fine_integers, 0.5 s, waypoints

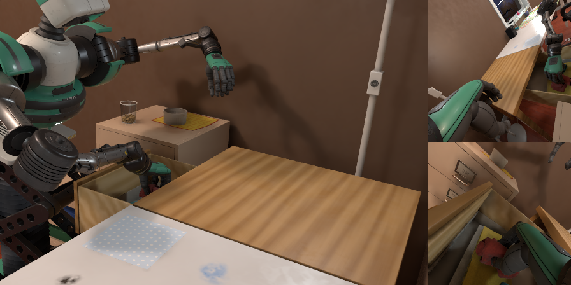R 354 128 71, 4 17 -98, 21 96 18, 10, tips 15 27 125, 20 53 126, 3 52 127, -12 47 122, -28 49 109. L 439 400 342, 15 -18 -97, -61 76 -24, 50, tips 15 -15 124, 21 -79 125, 4 -80 125, -13 -80 122, -27 -82 109. Base. Camera 892 -984 670, -29 90 -33, 94 33 7
35427,12819,7133,3382,30884,2770,1040,1474,2724,12499,2015,5316,12626,269,5213,12658,-1234,4733,12200,-2803,4857,10950,43880,39994,34238,-10072,28670,-3426,4980,1497,-1461,12426,2066,-7894,12539,410,-7989,12524,-1253,-7982,12193,-2748,-8195,10886,0,0,0

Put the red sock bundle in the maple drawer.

35362,12490,6180,3389,30883,2839,53,1664,4607,11971,1965,4059,12134,424,4642,12293,-1229,4767,12189,-2795,4854,10950,43894,39954,34233,-10072,28671,-3426,4988,1516,-1420,12418,2071,-7907,12537,405,-8049,12517,-1257,-8006,12190,-2729,-8248,10907,-11,-11,-1
